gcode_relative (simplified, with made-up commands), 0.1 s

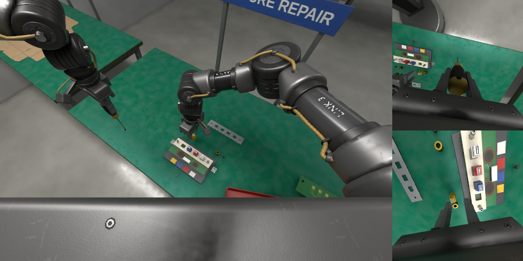R 481 16 868, 0 0 -100, -82 58 0, 30. L 471 301 1074, -1 0 -100, 60 80 0, 32. Base. Head 0 60. Camera 117 0 1527, 50 0 -87, 0 -100 0

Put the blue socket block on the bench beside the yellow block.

T1 G91 G1 X-17.7 Y4.3 Z2.2 A0.0 B-0.1 C-0.2 S30.0
T2 G91 G1 X0.0 Y0.0 Z0.0 A0.0 B0.0 C0.0 S0.0
